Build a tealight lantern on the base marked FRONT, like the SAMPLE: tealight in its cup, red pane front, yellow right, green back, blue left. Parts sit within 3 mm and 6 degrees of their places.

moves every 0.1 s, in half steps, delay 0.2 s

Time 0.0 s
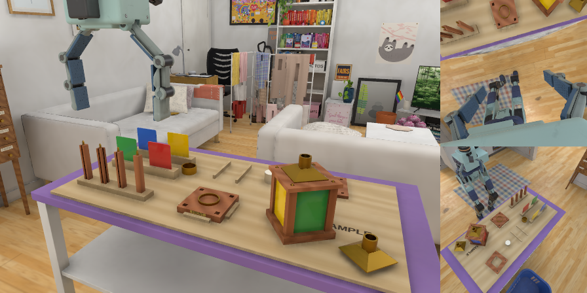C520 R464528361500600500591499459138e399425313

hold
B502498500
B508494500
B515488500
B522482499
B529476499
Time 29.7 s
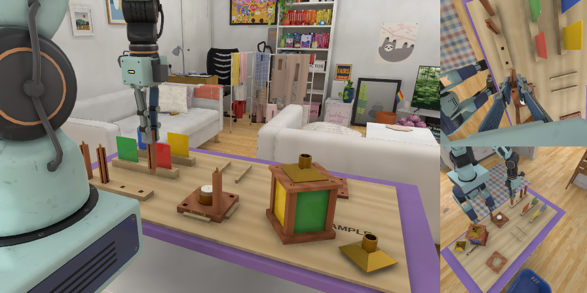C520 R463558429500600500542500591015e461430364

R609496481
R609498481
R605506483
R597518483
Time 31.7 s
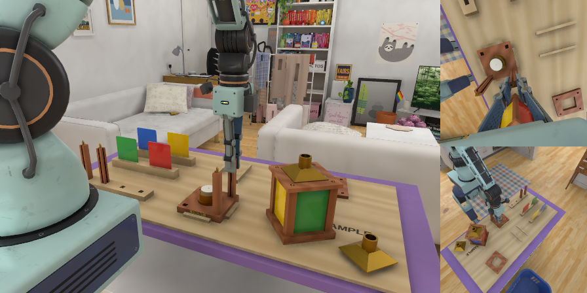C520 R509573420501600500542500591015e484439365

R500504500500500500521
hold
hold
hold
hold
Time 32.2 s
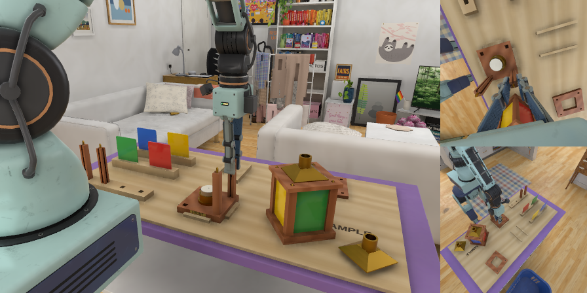C520 R509573420501600500542500591025e484439366

hold
hold
hold
R500494500
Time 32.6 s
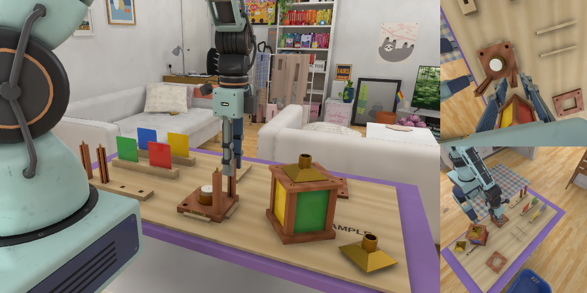C520 R509573420501600500542500591036e484439366

R496466502
R490440504500500500504
R470436505
R448450510
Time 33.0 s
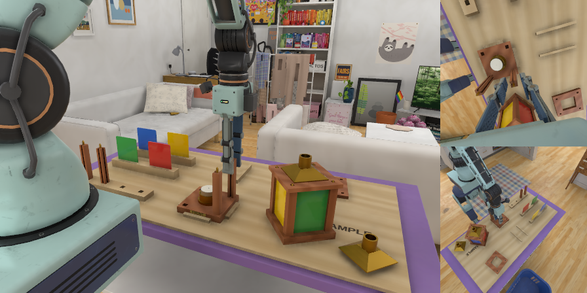C520 R509570420501600500542500591036e483438364

R421468518
R405486521
R397496523
R395498523
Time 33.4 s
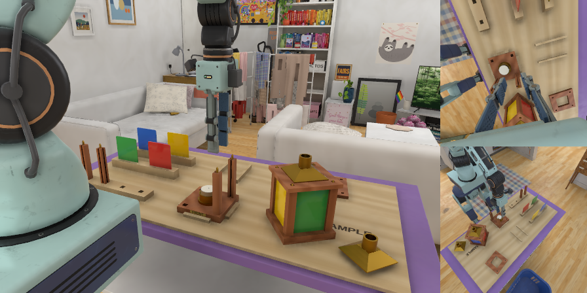C520 R498559423501600500542500591040e474432360

R395500523
R395500523
R395500523
R393498523
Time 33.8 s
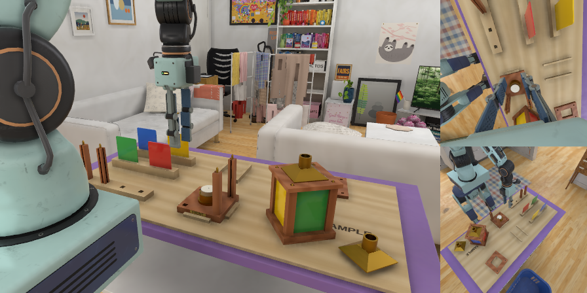C520 R476558428501600500542500591040e466431363

R393498523
R393500523
R397500523
R397500523
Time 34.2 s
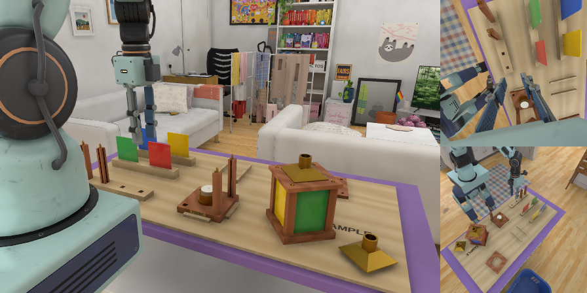C520 R452558434501600500542500591040e459431367

R411504519
R425508516
R454508511
R478508505
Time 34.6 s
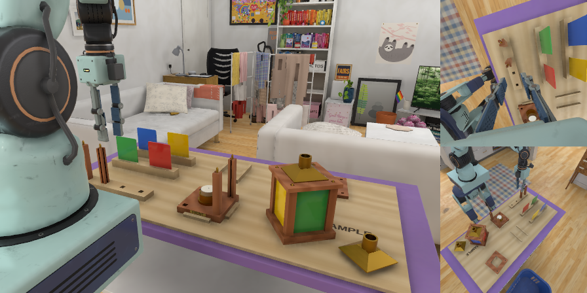C520 R431558439501600500542500591040e452434374

R494506502
hold
hold
hold
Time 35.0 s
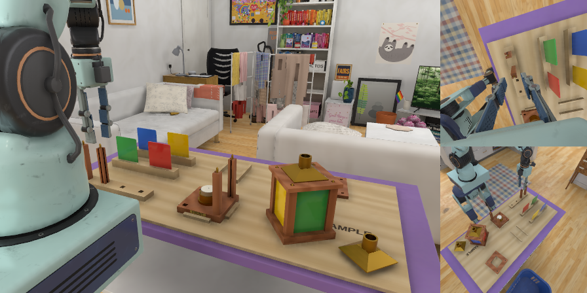C520 R424560440501600500542500591040e450436377

R500526500
R500554500
R500558502
R500544500
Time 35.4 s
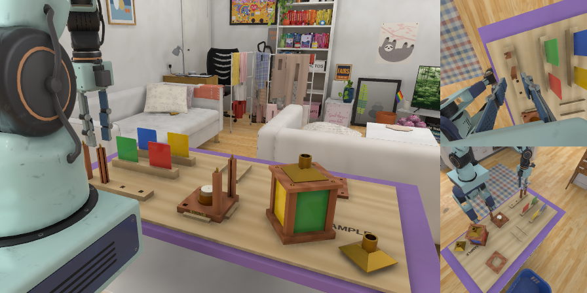C520 R424564440501600500542500591040e450436378

R500528500
R500516500
hold
hold
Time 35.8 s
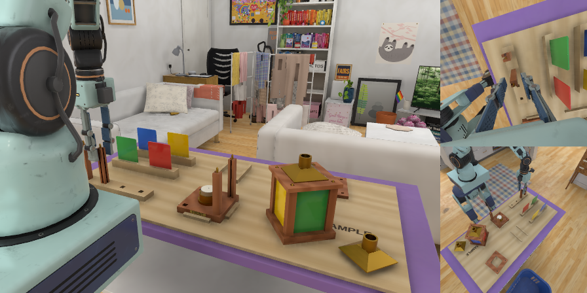C520 R424572441501600500542500591040e450440384

R500498500502500500460
R500500500
hold
hold
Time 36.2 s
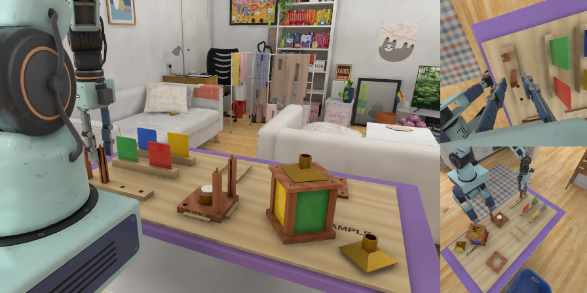C520 R424573441500600501542499591037e450441385

hold
hold
R500496500
R502472500
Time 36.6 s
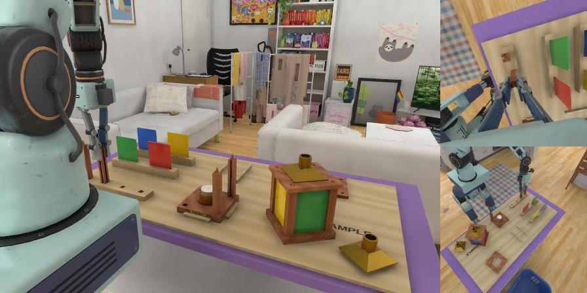C520 R424573441501600501542499591015e450440384

R504446500
R518440497
R538452493
R564472490498500500500
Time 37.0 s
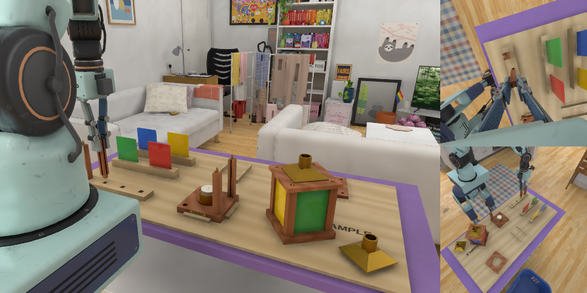C520 R425565440501600501542499591015e450438381

R584490489
R595504485
R597510485
R599512485
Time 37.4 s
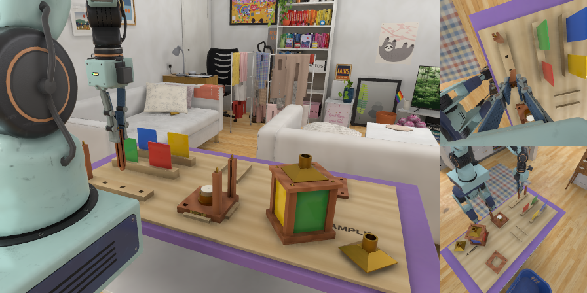C520 R440560438500600501542499591015e455434373

R599510485
R599510485
R601510485
R599510485
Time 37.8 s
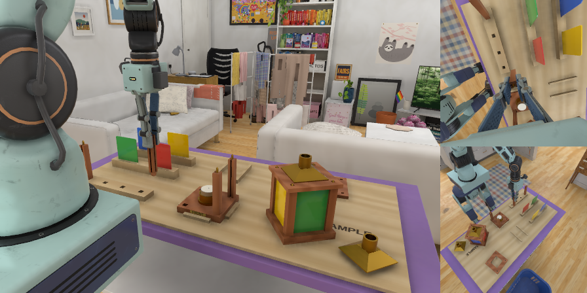C520 R461562434500600500542500591015e463433370

R597512485
R582514487
R566514490500498500500
R540512493
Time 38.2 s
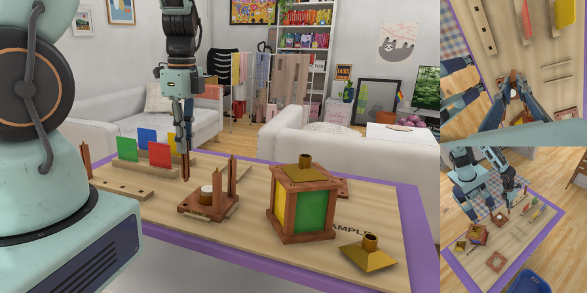C520 R482565430500600500542500591015e471435368

R518510497
R506506500
hold
hold
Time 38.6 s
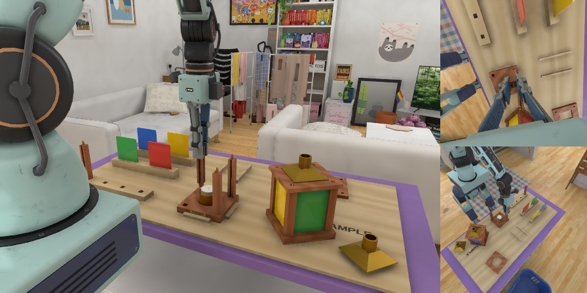C520 R490567429500600500541500591015e476436368

hold
R498508500
R500516500500502500500
R500520500
R500518500
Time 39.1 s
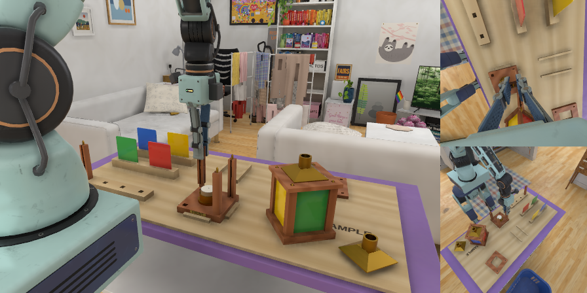C520 R490568429500600500541500591015e476437368

R500514500
R500510500
hold
R500502500
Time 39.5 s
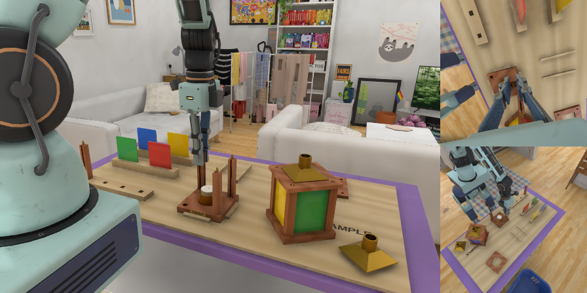C520 R490572429500600500542500591015e477438371

hold
hold
R500502500500500500521
hold
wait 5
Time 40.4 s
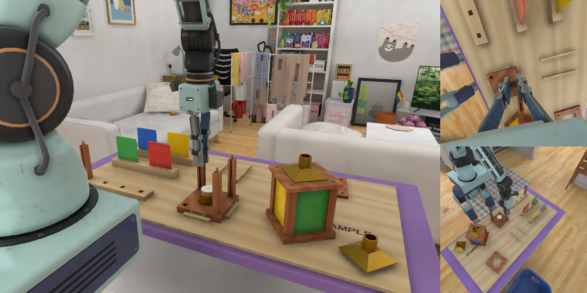C520 R490572429500600500542500591015e477439371

hold
hold
hold
hold
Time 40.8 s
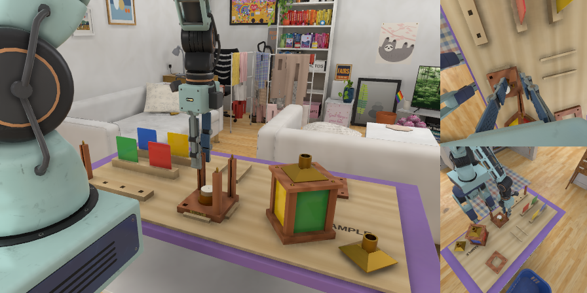C520 R490573429500600500542500591036e477439371

hold
R498470500
R492440502
R474436505
R452452511500500500504
R427468516
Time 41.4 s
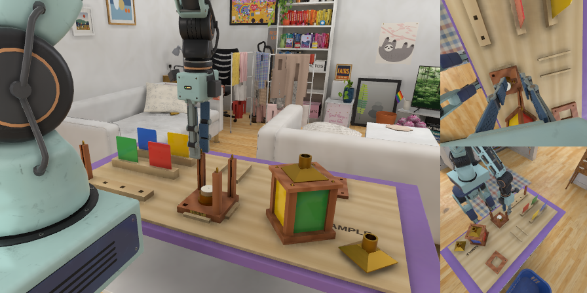C520 R489564430501600500542499591036e475436367

R409484517
R403494519
R399498521
R399498521
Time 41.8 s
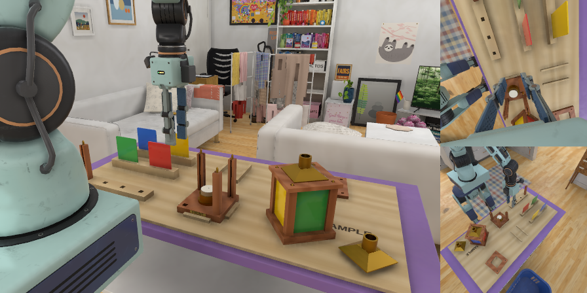C520 R472558433501600500542499591040e467432365

R399500519
R401500519
R399500521
R399500521
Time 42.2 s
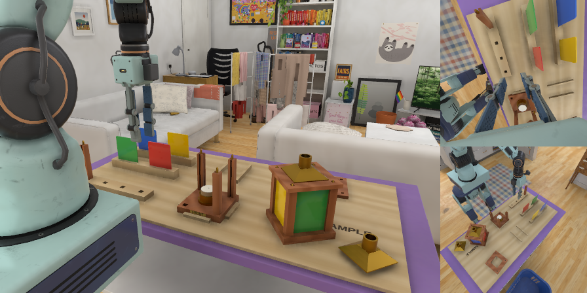C520 R450558438501600500542499591040e460433370

R399500519500500500500
R401498521
R403500521
R417504515
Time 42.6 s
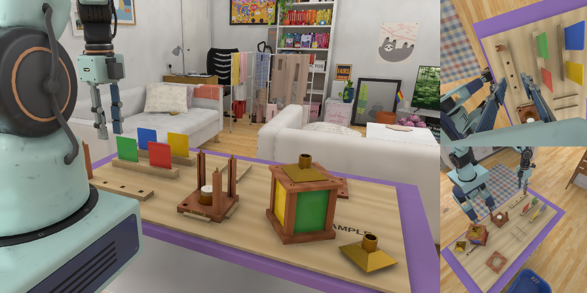C520 R428558443501600500542499591040e453435376

R432508512
R458508509
R482508505
R496504502
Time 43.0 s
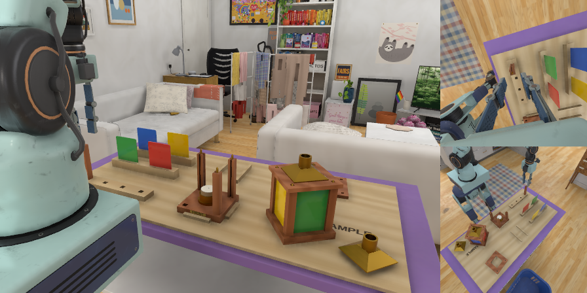C520 R412559446501600500542499591040e446439382

hold
hold
R500500500
R500504500
